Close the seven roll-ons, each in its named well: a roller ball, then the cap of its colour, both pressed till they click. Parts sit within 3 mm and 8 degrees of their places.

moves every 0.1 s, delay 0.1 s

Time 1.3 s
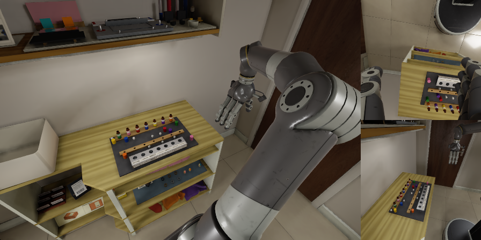C540 R565620406500600500417500445152t500408676i530590678m500590678r470590678e557540308

hold
B505500497
B516500489
B532499479
R499501502 B545499471
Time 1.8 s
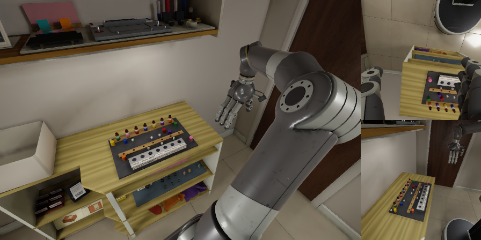C540 R565620407500600500417500445152t500408676i530590678m500590678r470590678e556540309

B553499467
B555498465
B552498465
B545499472
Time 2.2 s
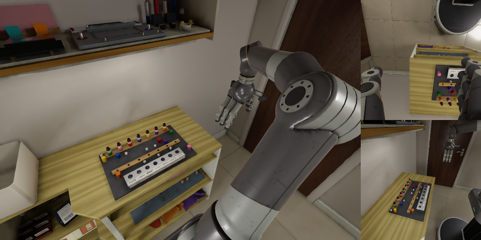C540 R565620406500600500417500445152t500408676i530590678m500590678r470590678e557540308

B533499481
B517500489
R501499498
hold
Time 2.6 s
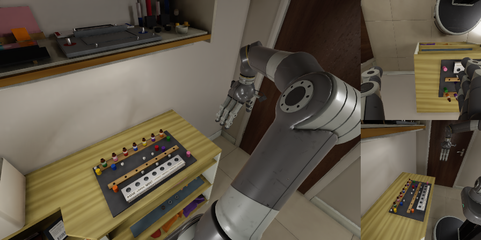C540 R565621406500600500417500445152t500408676i530590678m500590678r470590678e557540308

hold
hold
hold
hold
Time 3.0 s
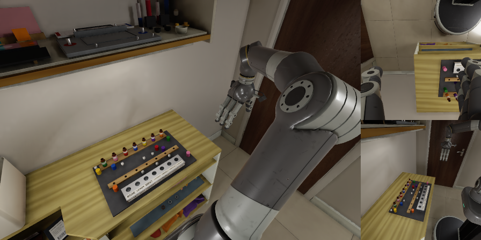C540 R565620406500600500417500445152t500408676i530590678m500590678r470590678e557540308

hold
Ri500507497r500507497
Ri500517491r500517491
Ri500523487r500523487
Ri500522486r500522486
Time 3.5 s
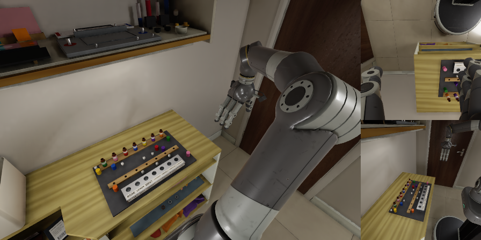C540 R565620406500600500417500445152t500408676i530601673m500590678r470601673e557540308

Ri500515489r500515489
Ri500511492r500511492
hold
Ri500504497r500504497
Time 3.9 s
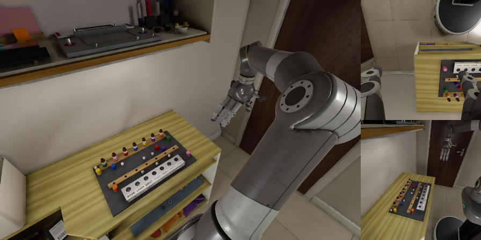C540 R565620406500600500417500445152t500407676i530623659m500590678r470623659e557540308

R498501500t500505500m500495500
R490504502500503500500t500512500m500488500
R479510504500507500500t500511500m500489500
R463518507500512500500t500510499m500490499
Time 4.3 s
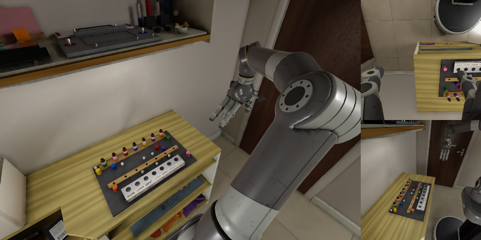C540 R562622407500600500415500448142t500416677i530624658m500581679r470624657e555540309

R450524510500517501500t500508499m500490499
R442528512500519501500t500507500m500489500
R440529512500520501500t500507500m500488500
R439529512500520501500t500507500m500488500e489507524
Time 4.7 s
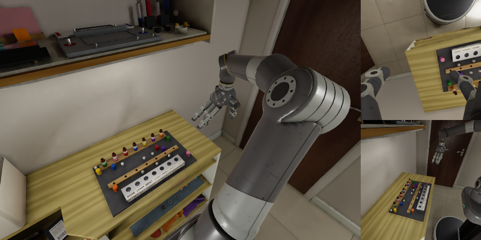C540 R537635412499600499403499476117t500426676i530624658m500566678r470624658e550541317

R439529512500520501500t500507500m500488500e489509526
R440530512501520502500t500508499m500488500e486510527
R439529512501520502500t500508499m500488500e482511527
R439529511501521501500t500509500m500488500e480513529
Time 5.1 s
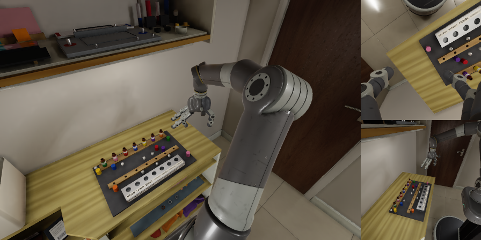C540 R513646417497600500400497503096t500434676i530624658m500553678r470624658e544546330

R439529512501521501500t500509500m500488500
R439530513501520502500t500510500m500488500
R439529513501520502500t500510500m500488500
R439529512502520501500t500510500m500488500
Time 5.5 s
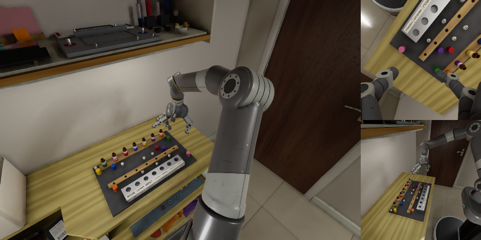C540 R486659422496600500406496534071t500444676i530624658m500538678r470624658e532553344

R439529512502520501500t500512500m500495500
R439529512502520502500t500512500m500495500
R440529513502520502500t500512500
R442528512502519501500t500512500e461529521
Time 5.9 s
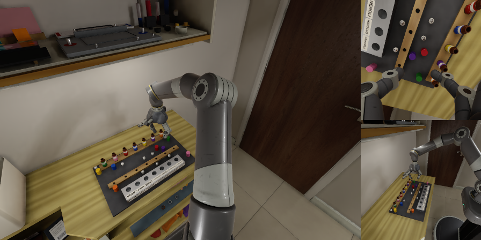C540 R460672427496600503421495561049t500457676i530624658m500529678r470624658e515563355

R446526511502517501500t500508500
R461519509502513501500t500510498i500499501m500483495r500499501
R476511506501508501500t500504500i500501499m500499500r500501499
R491504503501504501500t500510497i500499500m500488496r500499500
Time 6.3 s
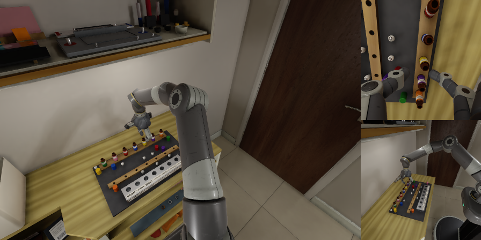C540 R440682431496600505438494578029t500468675i530624658m500520676r470624658e502573360

R498501501t500501501i500501499m500508502r500501499
Ri500503497r500503497
Ri500503497r500503497
Ri500504496m500504501r500504496
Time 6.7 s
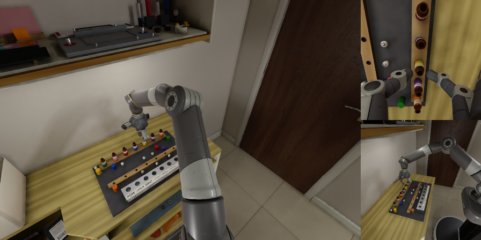C540 R438683432496600505439493579032t500470676i530622660m500525677r470622659e501573361

R502500501
R503501502i500503497
R504507503
R504514502
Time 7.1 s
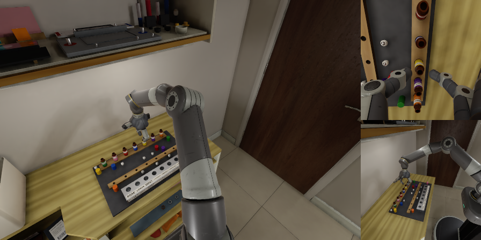C540 R439684433495600505439493579035t500470676i530620661m500527678r470621660e501574361

R502519501i500503497
R501520500
R500515500i500503497
R500509500i500503497
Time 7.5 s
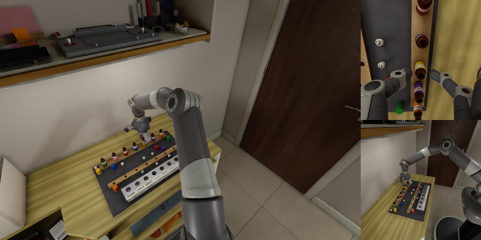C540 R440691433496600505439493579035t500470676i530619662m500527678r470621660e501578363

R500504500i500503497
Ri500503497
Ri500503497
hold
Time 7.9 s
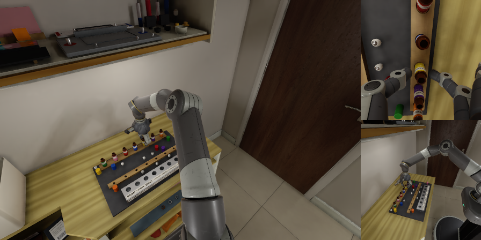C540 R440693433495600505439493579035t500470676i530615665m500527678r470621660e501578363

Rt500506500i500509493m500495500r500503497
hold
Rt500506500m500495500
Rt500506500m500495500
Rt500506500m500495500
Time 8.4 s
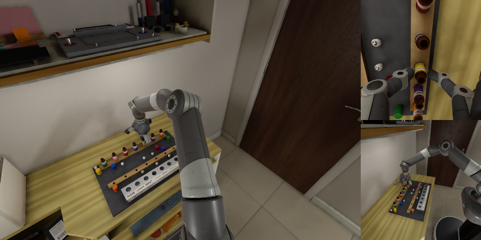C540 R440693433495600505439493579024t500475676i530623659m500522678r470621661e501578363

Rt500506500m500495500
Rt500503498i500501499m500496498
Rt500505497i500498502m500490496r500501499
Rt500509496i500494505m500484494r500497503
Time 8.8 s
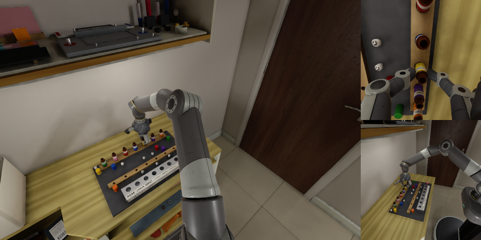C540 R440692433495600505439493579020t500478676i530623659m500521678r470620661e501578363

Ri500491507r500493505
R500498500i500491507r500493506
R500493500i500494504r500492506
R500485500t500510497i500498502r500492505
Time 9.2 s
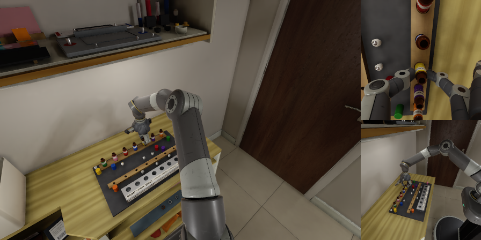C540 R440692433495600505439493579018t500478676i530610669m500520678r470613667e501578363

R500475500
R500470498
R501476490500499500500i500499501r500495503
R501486479i500496502r500494503e509482490
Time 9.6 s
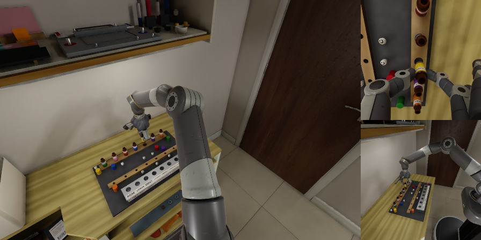C540 R440681432495600506439492579018t500479676i530609670m500520678r470605671e502571359

R502494463500498500500e512476486
R502498449500496500500e512471481
R503499441499495500500i500496502r500496502e510469478
R503500439499496499500i500495503r500496502e508471476
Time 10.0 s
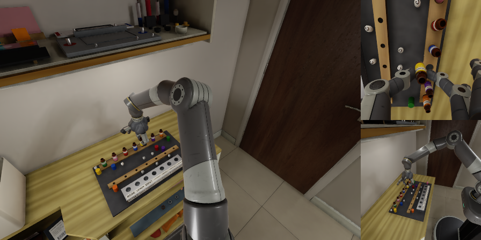C540 R440679414495600506436492576018t500479676i530604672m500520678r470599674e507559351

R503500440499496499500
R502500439499496500500
R502499439499496500500
R503500440499496500500
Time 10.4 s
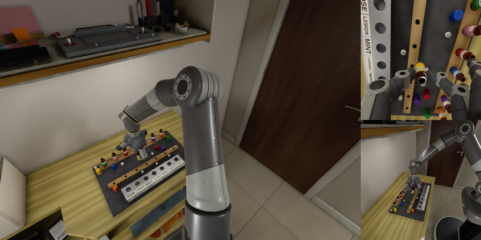C540 R441679387495600506431492572018t500479676i530600675m500520678r470596676e509547339

R503500444499496500500
R502501451499496500500
R501505468e499494492
R501508483
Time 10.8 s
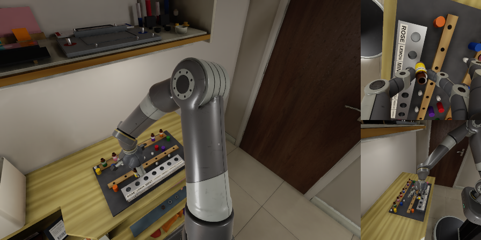C540 R442680364495600506427492568018t500479676i530599675m500520678r470596676e508540330

R501506494
R500502498499499500500
hold
hold
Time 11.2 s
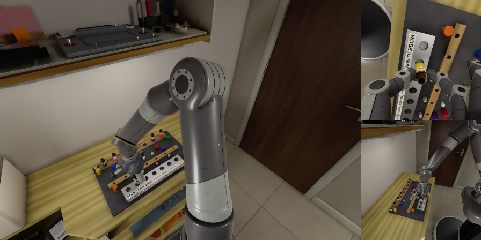C540 R443682361495600505426493567018t500479676i530599675m500520678r470596676e508540331

R500504501
R500508500500500501500
R500509500
R500508500
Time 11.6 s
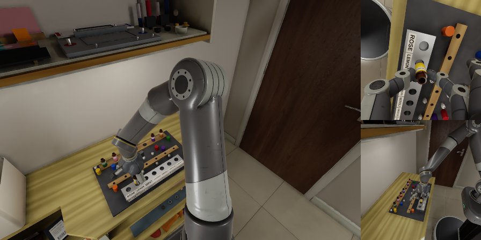C540 R443684361494600504426493567018t500479676i530599675m500520678r470596676e507542332

R500510500
R500513501
R500513500
R500510500
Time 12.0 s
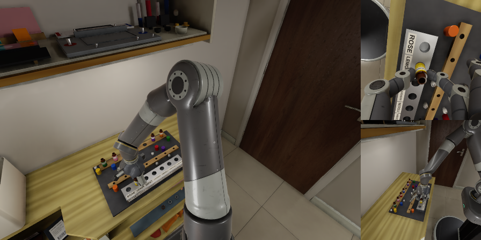C540 R442689362494600504426493567018t500479676i530599675m500520678r470596676e504544335

hold
hold
hold
hold
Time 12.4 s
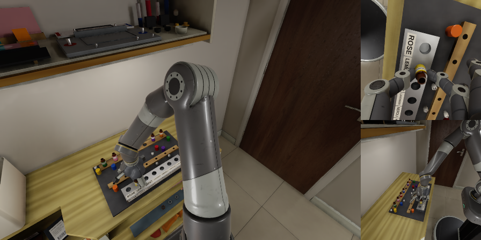C540 R442691362494600504426492567018t500479676i530599675m500520678r470596676e504545336

R500501500t500505498m500492497
Rt500499500m500499500
Rt500498500m500501500
R501498500t500497500m500503500
R501492500t500497500m500504500
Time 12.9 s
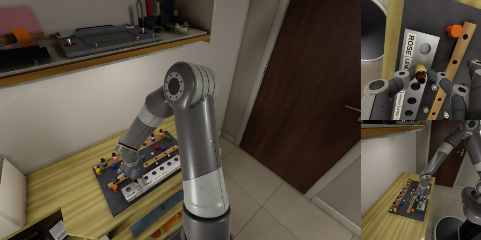C540 R442691362494600504426492567022t500477676i530599675m500521678r470596676e504545336

R500485500t500494500i500507496m500505500r500508496
R500475500t500495500i500514491r500517490
R500468501500499500500t500497500i500514491r500520487
R500473503500494500500i500514490r500516489
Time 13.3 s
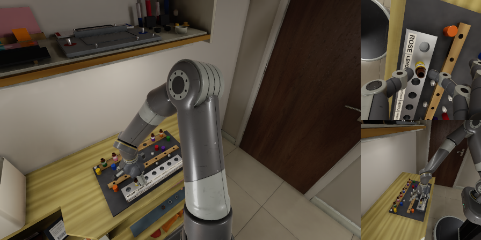C540 R443683362494600505426492567032t500472676i530608669m500526678r470607670e508540329

R501483507500487500500i500512490r500512491
R502495514499475499500i500509492r500508493e516509514
R502504520499465499500i500506495r500506496e517518527
R503513524500460499500e515524532
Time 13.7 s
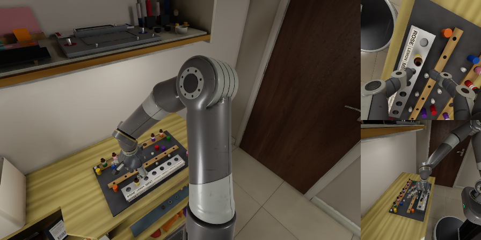C540 R443677366493600503410493543033t500471676i530622659m500527678r470622659e515542334

R502518524500458500500
R502520523500457500500
R503520523501458500500
R503520520501464500500
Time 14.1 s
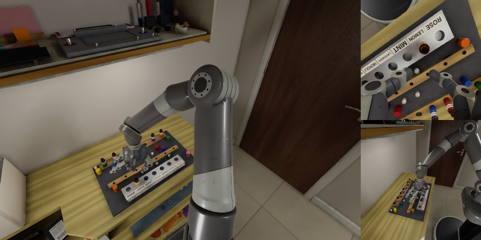C540 R444684376493600498402493481033t500471676i530624657m500527678r470624657e520555348

R502519515501472499500
R500514509501484500500
R500509503501494500500
hold
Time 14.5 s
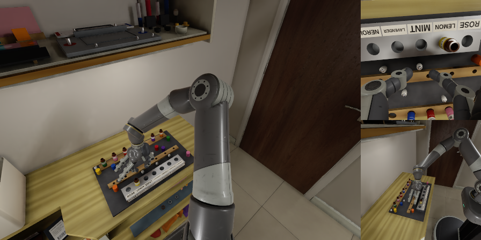C540 R445692382495600496415493448033t500471676i530624657m500527678r470624657e520562353

hold
R500500500500500500500
R500500500
hold
R500500500t500504500m500496500
R500504500t500504499i500499501m500495499r500499501
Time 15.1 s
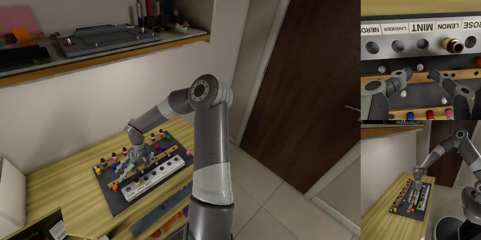C540 R445692382495600497415494448032t500471676i530624657m500527678r470624657e519562353

R499509500t500503500i500500499m500497500r500501500
R499513500t500504499i500499501m500495499r500499501e499509507
R500514500t500501500i500501499m500500501r500500499
R501511500m500501500r500501499
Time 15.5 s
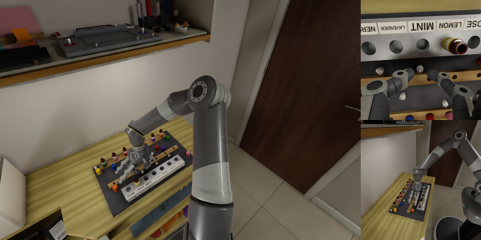C540 R445697382495600496415494448023t500475676i530624657m500521678r470623659e519565356

R500507500r500503497
hold
Rr500504496
hold
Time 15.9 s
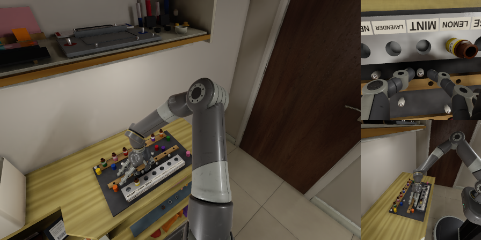C540 R445699382495600497415494448025t500475676i530624657m500523678r470621660e518566357

Rr500503497
Rt500504500m500496500r500504497
hold
Rt500504500m500495500
Rt500504500m500495500
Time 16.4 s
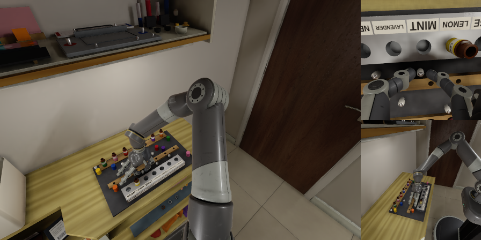C540 R445699382495600497415494448018t500478676i530624657m500520678r470624658e518566357

Rt500504500m500495500
Rt500504500m500495500
Rt500501500m500498499
Rt500503498i500496503m500494497r500496503
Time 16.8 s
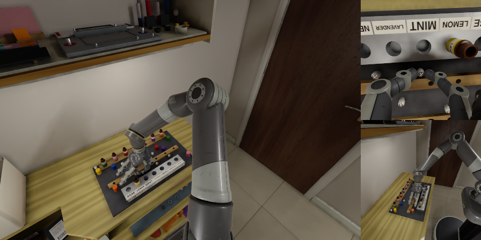C540 R445699382495600497415494448012t500481676i530624657m500516679r470625657e518566357

R500499500t500505498i500493506m500491496r500493506
R500494500i500492506m500492497r500493506
R500486500i500492506m500492497r500492506
R500474500t500505498i500492506r500492506
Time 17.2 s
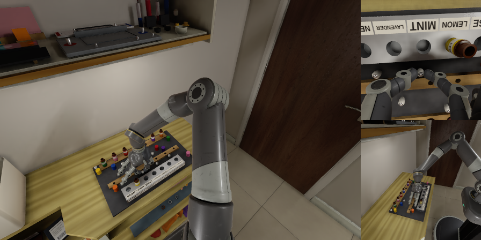C540 R445697382495600497415494448011t500481675i530617663m500516678r470618663e519564355

R500463498500501500500i500492505r500492506
R499459491500506500500i500492505r500492505
R498462481500513500500i500492505r500492505e505473475
R495472467499524500500i500492505r500492505e499472472
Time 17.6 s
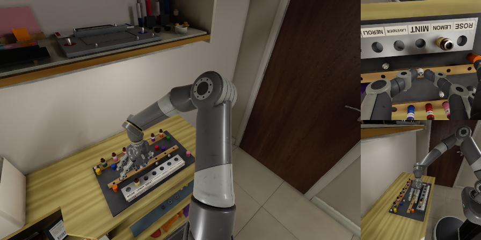C540 R444682379494600498412494453011t500482675i530607669m500516678r470607670e521553346

R494485458499531500500i500492504r500492504e491472471
R495498463500527500500i500491504r500495503e488481478
R497506475499518500500
R499506489499509500500i500496502r500497501
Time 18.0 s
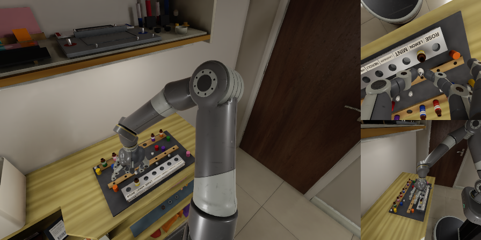C540 R443677363494600500400494493011t500482675i530596675m500516678r470600675e517544336

R500502497r500498500
R500500499
Rr500497501
hold
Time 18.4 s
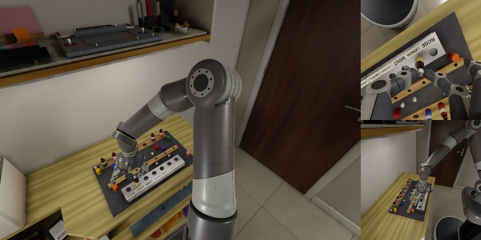C540 R442678362494600500400494496011t500482675i530594676m500516678r470597675e517544336

R500504500499500502500
R500507500499500503500
R501507501
R501506500
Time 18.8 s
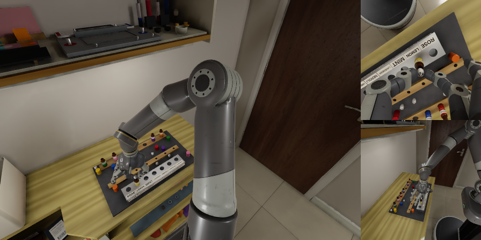C540 R442680362491600499400491496011t500482675i530594676m500516678r470595676e518545337

R500506500
R500505500
R500504500
R500503500
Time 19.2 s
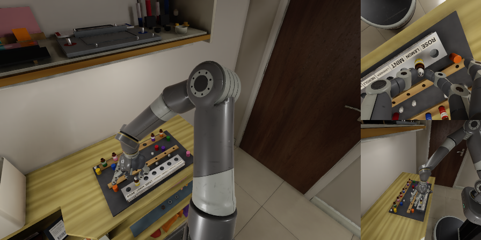C540 R442682362491600499400491496011t500482675i530594676m500516678r470594676e517546339

R500502500
hold
hold
hold
Rt500503499m500496499
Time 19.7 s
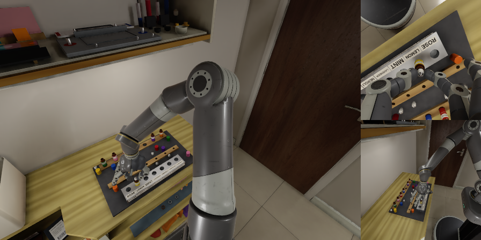C540 R442683362491600499400491496011t500482675i530594676m500516678r470594676e517547339

R500501500t500501500m500499500
R500500500t500498500m500501500
R500498500t500497500m500503500
R500496500500500499500t500496500m500504500
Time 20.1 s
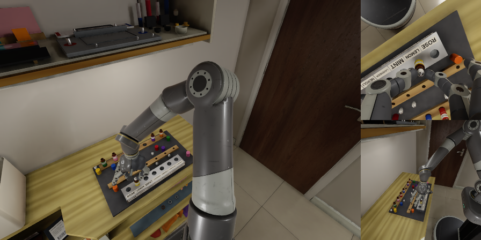C540 R442683362491600499400491496014t500480676i530594676m500518678r470594676e517547339

R499493500500500497500t500495500i500509496m500505500r500509496
R497490500501500494500i500519490m500504500r500517491
R494488499501500491500t500497500i500520488m500503500r500517490
R488491499501500489500i500516489r500516489
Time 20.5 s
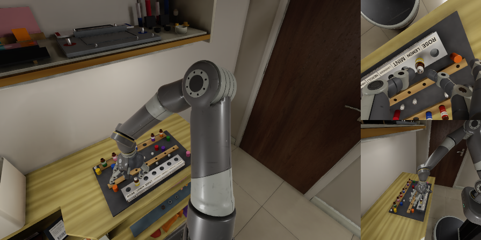C540 R441679362499600500400499496024t500475676i530611668m500522678r470609669e512545337

R483497499501500489500i500512491r500514490
R484501498501500491500i500509493r500510492
R489504499501500493500r500506495
R495506500
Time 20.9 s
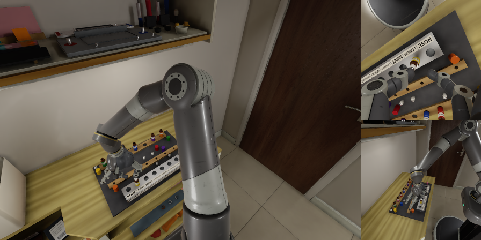C540 R436679362513599501401513496025t500475676i530623658m500523678r470621660e500548339

R499509500i500501499
R500511500i500501499r500505496
R500514499
R499516500t500500501r500503497
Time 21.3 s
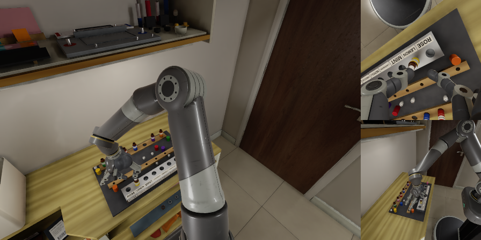C540 R435681362515599501401515496027t500473675i530624657m500523678r470624658e497550341

R499518500
hold
Rt500502502
Rt500502503
